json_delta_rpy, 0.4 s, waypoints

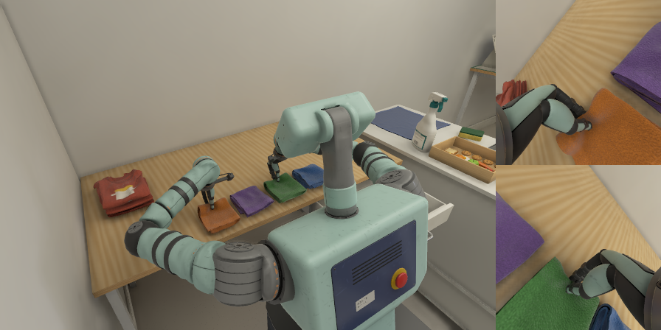R 595 -172 816, -29 0 -96, 96 0 -29, 4, tips 13 28 105, 18 43 106, 6 45 105. L 586 125 816, -24 -1 -97, -97 0 24, 5, tips 13 -25 106, 18 -42 105, 4 -42 106. Base. Camera -209 378 1523, 74 -39 -55, -49 -87 -4

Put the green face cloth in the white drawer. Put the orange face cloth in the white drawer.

{"right": {"position": {"x": -55.9, "y": 14.6, "z": 110.3}, "rotation": {"roll": 1.3, "pitch": 5.3, "yaw": -0.5}, "grip": 0.00, "thumb": {"thumb_x": 5.0, "thumb_y": 38.4, "thumb_z": -20.1}, "index": {"index_x": -3.1, "index_y": -24.0, "index_z": -14.0}, "middle": {"middle_x": -2.0, "middle_y": -11.3, "middle_z": -6.1}}, "left": {"position": {"x": -51.4, "y": -9.1, "z": 110.2}, "rotation": {"roll": -0.6, "pitch": 9.0, "yaw": 0.5}, "grip": 0.00, "thumb": {"thumb_x": 4.9, "thumb_y": -40.7, "thumb_z": -20.8}, "index": {"index_x": -3.0, "index_y": 23.9, "index_z": -14.0}, "middle": {"middle_x": -0.3, "middle_y": 12.5, "middle_z": -7.4}}, "base": {"forward": 0.0, "left": -0.1, "turn_left": 0.0}}
